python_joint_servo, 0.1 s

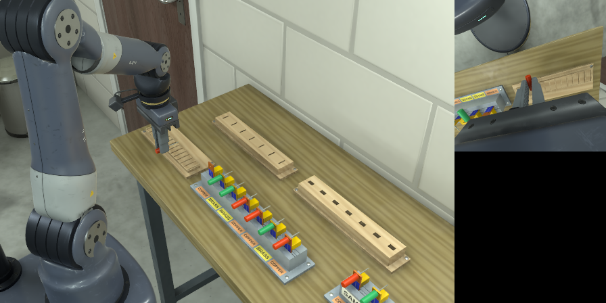R joints -29 16 105 0 59 33, 362 166 73, 0 0 -100, 8 100 0, 10. Torso joints 463. Base. Camera -112 -703 827, 47 62 -62, 77 -63 -4
arm.servo_j([-0.498, 0.281, 1.835, 0.008, 1.026, 0.575])
arm.gripper.move(0.010)
torso.move(0.463)
base.move(0.000, 0.000, 0.000)

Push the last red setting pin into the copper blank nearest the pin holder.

arm.servo_j([-0.381, 0.204, 1.907, 0.013, 1.044, 0.457])
arm.gripper.move(0.000)
